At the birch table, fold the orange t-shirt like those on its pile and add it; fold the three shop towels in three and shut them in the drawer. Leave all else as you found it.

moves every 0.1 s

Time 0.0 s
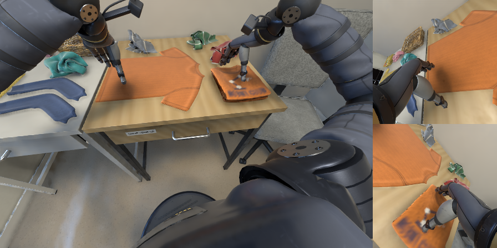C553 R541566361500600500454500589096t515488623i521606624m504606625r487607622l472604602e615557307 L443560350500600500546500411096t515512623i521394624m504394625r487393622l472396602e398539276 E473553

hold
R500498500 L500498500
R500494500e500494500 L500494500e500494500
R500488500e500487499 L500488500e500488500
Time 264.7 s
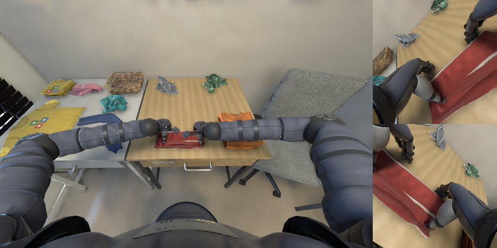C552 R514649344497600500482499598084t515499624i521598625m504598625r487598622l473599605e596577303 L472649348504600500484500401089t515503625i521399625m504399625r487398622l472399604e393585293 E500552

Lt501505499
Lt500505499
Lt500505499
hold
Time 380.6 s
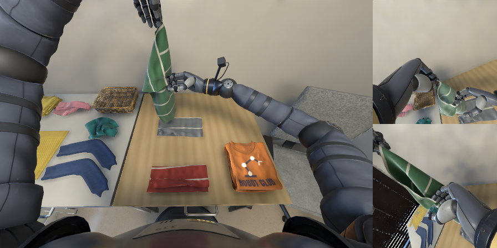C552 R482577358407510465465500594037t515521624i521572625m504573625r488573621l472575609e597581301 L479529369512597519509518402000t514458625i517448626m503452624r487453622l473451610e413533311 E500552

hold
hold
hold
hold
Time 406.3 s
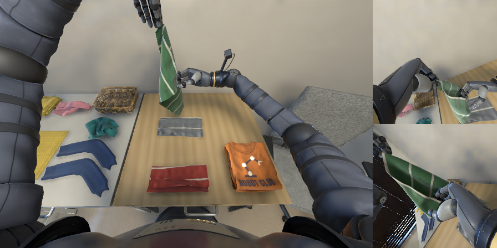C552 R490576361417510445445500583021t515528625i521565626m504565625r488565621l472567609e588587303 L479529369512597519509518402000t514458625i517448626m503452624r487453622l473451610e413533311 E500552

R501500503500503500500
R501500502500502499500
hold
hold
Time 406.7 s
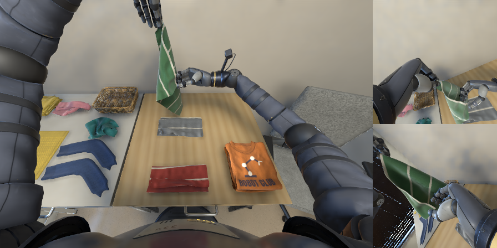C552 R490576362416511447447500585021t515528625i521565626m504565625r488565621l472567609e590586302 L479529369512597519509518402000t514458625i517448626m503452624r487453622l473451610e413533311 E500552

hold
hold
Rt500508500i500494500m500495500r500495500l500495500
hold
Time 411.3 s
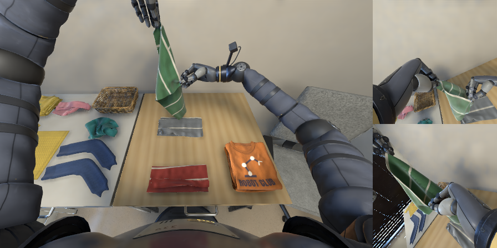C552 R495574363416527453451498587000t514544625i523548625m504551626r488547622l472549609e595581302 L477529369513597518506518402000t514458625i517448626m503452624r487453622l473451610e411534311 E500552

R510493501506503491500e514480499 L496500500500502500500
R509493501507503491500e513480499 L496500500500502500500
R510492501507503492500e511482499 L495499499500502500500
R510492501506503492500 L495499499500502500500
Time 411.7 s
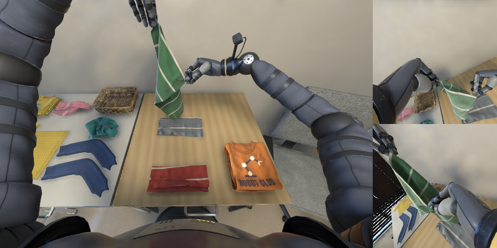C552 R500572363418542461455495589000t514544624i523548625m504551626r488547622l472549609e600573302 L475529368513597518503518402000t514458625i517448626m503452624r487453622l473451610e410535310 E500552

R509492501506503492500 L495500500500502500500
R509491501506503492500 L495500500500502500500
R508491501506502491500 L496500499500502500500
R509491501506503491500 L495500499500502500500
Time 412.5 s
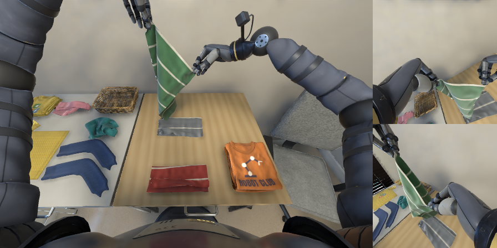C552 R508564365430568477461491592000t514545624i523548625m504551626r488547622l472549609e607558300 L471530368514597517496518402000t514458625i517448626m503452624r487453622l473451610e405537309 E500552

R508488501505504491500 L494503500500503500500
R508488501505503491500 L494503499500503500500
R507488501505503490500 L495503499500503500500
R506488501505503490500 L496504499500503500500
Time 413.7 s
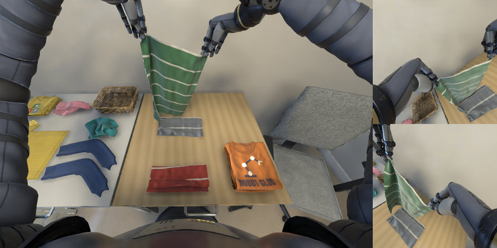C552 R516550367464593504472486595000t514545624i523548625m504551626r488547622l472549609e605535300 L465537368516597515484518403000t514458625i517448626m503452624r487453622l473451610e398544306 E500552

R502489501504504490500 L497510500500502500500
R501489500504504490500 L497511499500503500500
R500489500504504491500 L497512499
R500490500504503491500 L498511500500502500500
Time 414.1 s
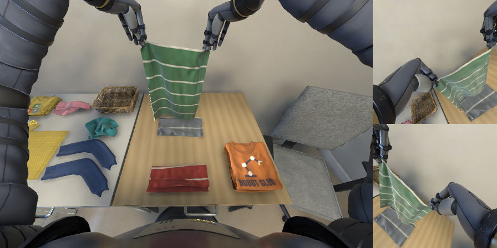C552 R517546368479597511475484596000t514545624i523549625m504551626r488547622l472549609e601529301 L464542368517597515481518403000t514458625i517448626m503452624r487453622l473451610e395548304 E500552

R500492500503503492500 L499509500500502500500
R500494500502502495500 L499507500500502500500
R500497500502501498500
hold
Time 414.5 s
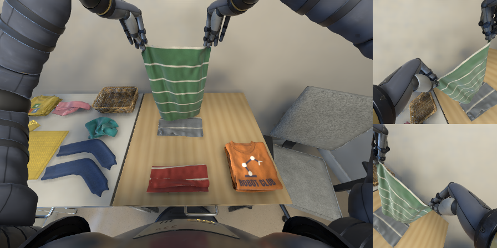C552 R517543368485598515477482596000t514545624i523549625m504551626r488547622l472549609e598525301 L464545368517597514479518404000t514458625i517448626m503452624r487453622l473451610e394550303 E500552

hold
L500500500
hold
hold
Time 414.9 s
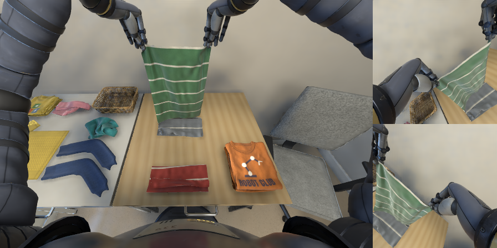C552 R517544368485598515477482596000t514545624i523549625m504551626r488547622l472549609e598525301 L463545368517597514479518404000t514458625i517448626m503452624r487453622l473451610e394550303 E500552

hold
hold
hold
hold
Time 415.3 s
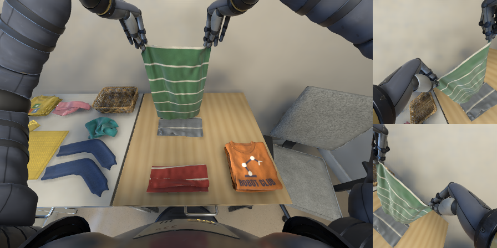C552 R517544368485598515477482596000t514545624i523549625m504551626r488547622l472549609e598525301 L463545368517597514479518404000t514458625i517448626m503452624r487453622l473451610e394550303 E500552

hold
hold
hold
hold
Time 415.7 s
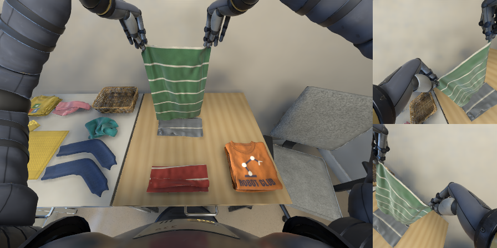C552 R517544368485598515477482596000t514545624i523549625m504551626r488547622l472549609e598525301 L463545368517597514479518404000t514458625i517448626m503452624r487453622l473451610e394550303 E500552

hold
hold
hold
hold
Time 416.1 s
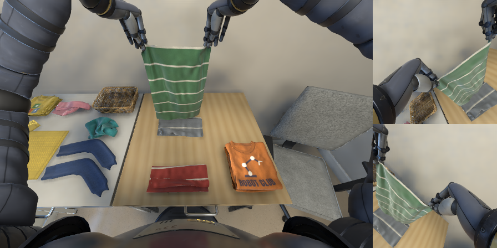C552 R517544368485598515477482596000t514545624i523549625m504551626r488547622l472549609e598525301 L463545368517597514479518404000t514458625i517448626m503452624r487453622l473451610e394550303 E500552

hold
hold
hold
hold
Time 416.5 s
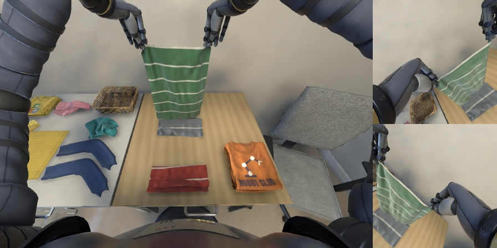C552 R517544368485598515477482596000t514545624i523549625m504551626r488547622l472549609e598525301 L463545368517597514479518404000t514458625i517448626m503452624r487453622l473451610e394550303 E500552

hold
hold
hold
hold
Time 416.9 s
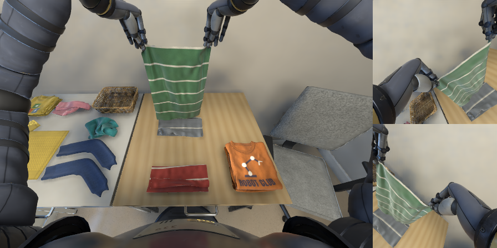C552 R517544368485598515477482596000t514545624i523549625m504551626r488547622l472549609e598525301 L463545368517597514479518404000t514458625i517448626m503452624r487453622l473451610e394550303 E500552

hold
hold
hold
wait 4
B498500500
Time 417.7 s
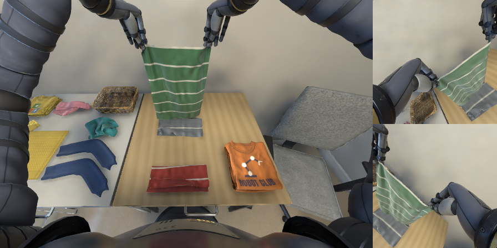C552 R517544368485598515477482596000t514545624i523549625m504551626r488547622l472549609e598525301 L463545368517597514479518404000t514458625i517448626m503452624r487453622l473451610e394550303 E500552

B489500500
B474500499
R500497495500500499500 B460500499
B454500499
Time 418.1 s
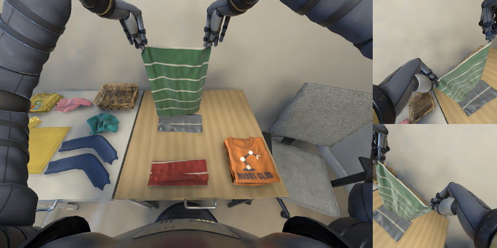C553 R517545368486598514477483596000t514545624i523549625m504551626r488547622l472549609e598525298 L463546367517598513479517404000t514458625i517448626m503452625r487453622l473451610e394550300 E500552

B456500499
B465500499
B481500500
hold
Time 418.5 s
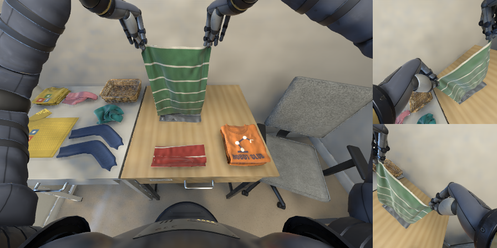C552 R517542369486598516477481595000t514545624i523549625m504551626r488547622l472549609e598525304 L463544368517597515479519404000t514458625i517448626m503452624r487453622l473451610e394550306 E500552

hold
L500502502499500500500
L500497495
hold
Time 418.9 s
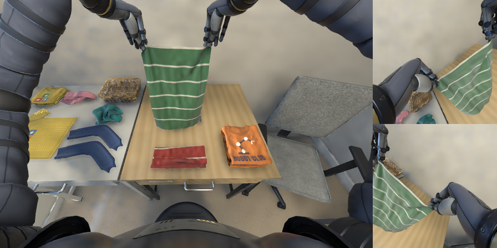C552 R517544368486598514477483596000t514545624i523549625m504551626r488547622l472549609e598525301 L463545368517598514479517404000t514458625i517448626m503452624r487453622l473451610e394550303 E500552

hold
hold
hold
hold
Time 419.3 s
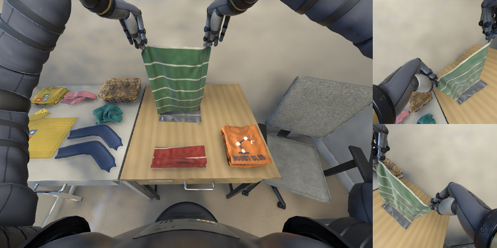C552 R517544368486598514477483596000t514545624i523549625m504551626r488547622l472549609e598525301 L463545368517598514479517404000t514458625i517448626m503452624r487453622l473451610e394550303 E500552

hold
hold
hold
hold
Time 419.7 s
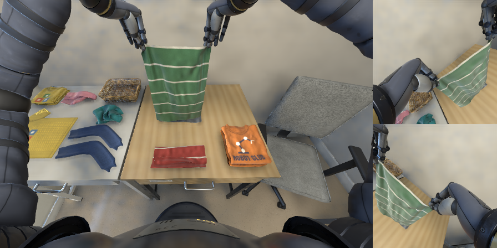C552 R517543368486598515477482596000t514545624i523549625m504551626r488547622l472549609e598525301 L463545368517598514479518404000t514458625i517448626m503452624r487453622l473451610e394550304 E500552

hold
hold
hold
hold
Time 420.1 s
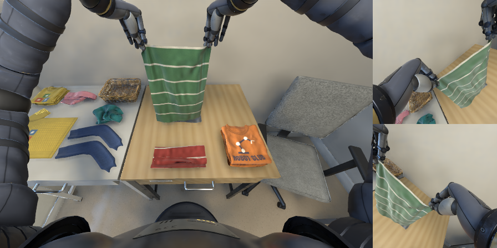C552 R517543368486598515477482596000t514545624i523549625m504551626r488547622l472549609e598525301 L463545368517598514479517404000t514458625i517448626m503452624r487453622l473451610e394550304 E500552

hold
hold
hold
hold
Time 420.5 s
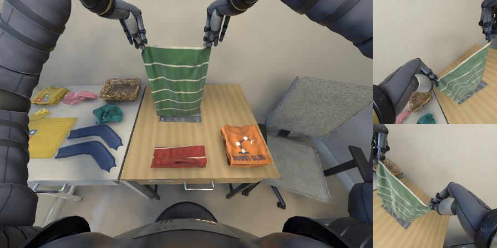C552 R517543368486598514477482596000t514545624i523549625m504551626r488547622l472549609e598525301 L463545368517598514479517404000t514458625i517448626m503452624r487453622l473451610e394550303 E500552

hold
hold
hold
hold
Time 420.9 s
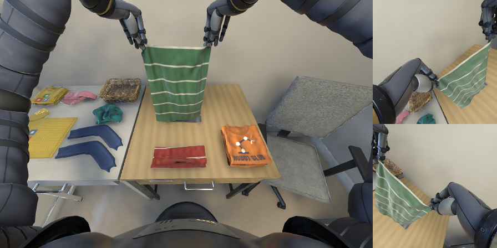C552 R517543368486598514477482596000t514545624i523549625m504551626r488547622l472549609e598525301 L463545368517598514479517404000t514458625i517448626m503452624r487453622l473451610e394550303 E500552

hold
hold
hold
hold
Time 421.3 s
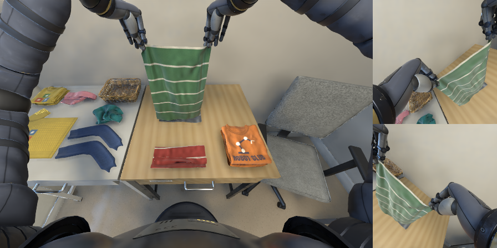C552 R517543368486598514477482596000t514545624i523549625m504551626r488547622l472549609e598525301 L463545368517598514479517404000t514458625i517448626m503452624r487453622l473451610e394550303 E500552

hold
hold
hold
hold
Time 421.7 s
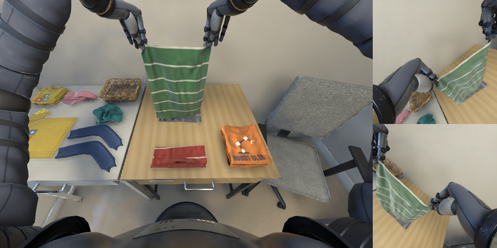C552 R517543368486598514477482596000t514545624i523549625m504551626r488547622l472549609e598525301 L463545368517598514479517404000t514458625i517448626m503452625r487453622l473451610e394550303 E500552

hold
hold
hold
hold
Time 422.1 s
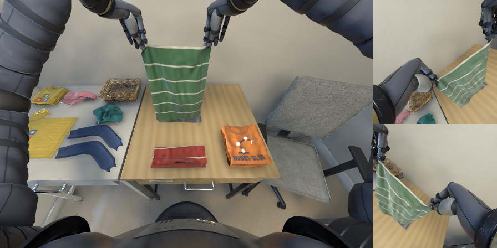C552 R517543368486598514477482596000t514545624i523549625m504551626r488547622l472549609e598525301 L463545368517598514479517404000t514458625i517448626m503452624r487453622l473451610e394550303 E500552

hold
hold
hold
hold
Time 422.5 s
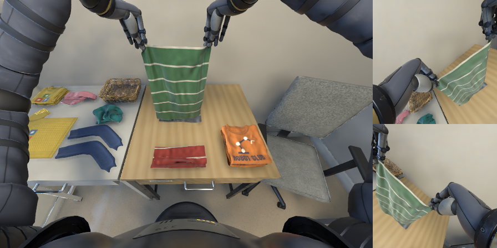C552 R517543368486598514477482596000t514545624i523549625m504551626r488547622l472549609e598525301 L463545368517598514479517404000t514458625i517448626m503452625r487453622l473451610e394550303 E500552

hold
hold
hold
hold
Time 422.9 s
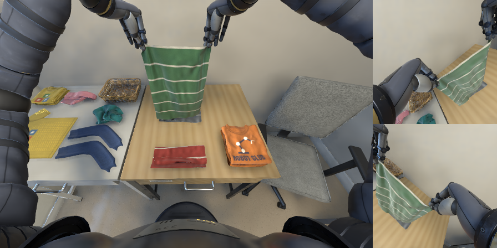C552 R517543368486598514477482596000t514545624i523549625m504551626r488547622l472549609e598525301 L463545368517598514479517404000t514458625i517448626m503452625r487453622l473451610e394550303 E500552

hold
hold
hold
hold
